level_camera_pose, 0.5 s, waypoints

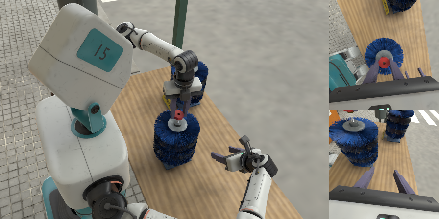R 286 911 596, -26 71 65, 93 0 37, 72. L 98 791 689, 0 100 1, 97 0 24, 38. Base. Camera 1078, 4 74 67, 100 -6 0
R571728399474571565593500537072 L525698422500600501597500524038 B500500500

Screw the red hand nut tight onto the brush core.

L525701422500600500597500524028
